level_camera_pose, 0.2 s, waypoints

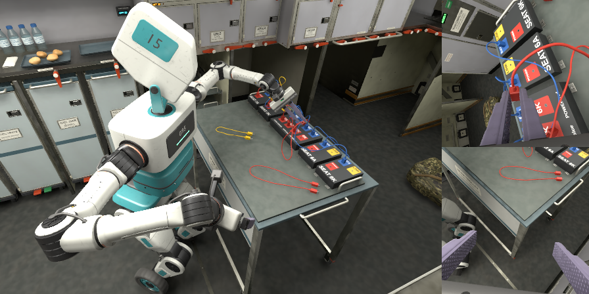R 35 662 486, 30 78 55, 88 0 -48, 128. L 402 742 1088, 70 67 -25, -71 69 -12, 15. Base. Camera 1728, 1 64 77, 100 -1 0
R509665371530578555588500452128 L601685522570567475429569488015 B500500500

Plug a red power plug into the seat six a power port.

L604686518570565472430558458000
